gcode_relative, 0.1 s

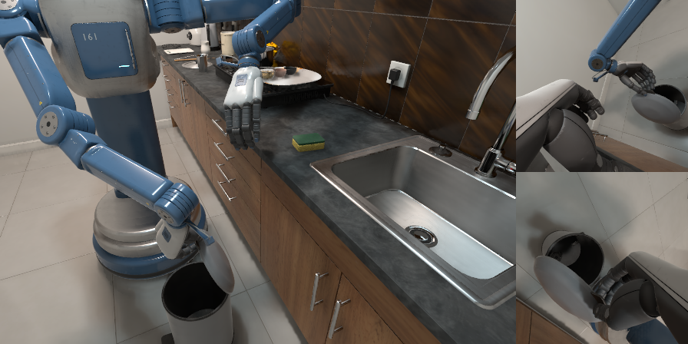R 701 127 589, -50 58 -64, -6 -76 -64, 6, tips 21 60 175, 30 91 177, 5 85 177, -18 84 173, -39 88 155. L 631 340 890, 10 18 -98, -72 70 6, 100, tips 21 -6 176, 29 -127 178, 6 -127 178, -18 -128 173, -39 -130 154. Camera 1396 16 1280, -76 36 -54, 43 90 0

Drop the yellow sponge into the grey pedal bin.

T1 G91 G1 X0.0 Y0.0 Z0.0 A0.0 B0.0 C0.0 S0.0
T2 G91 G1 X4.9 Y22.8 Z7.0 A-1.2 B0.2 C3.9 S99.4
